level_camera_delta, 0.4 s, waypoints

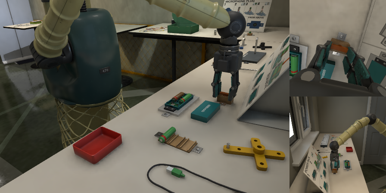R 267 345 735, 0 100 0, 78 0 -62, 43. Camera 388, -3 42 91, 100 6 0

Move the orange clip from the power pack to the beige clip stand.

R500500500500502499515
